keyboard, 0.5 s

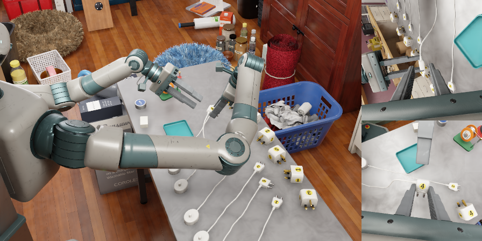R 101 1040 1264, -41 89 20, 35 -5 94, 31. L 30 1005 1279, 81 54 -23, -50 84 23, 37. Camera 1151, -2 65 76, 100 2 0

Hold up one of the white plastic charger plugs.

R> a7 r3 i2 q1 j2 x12
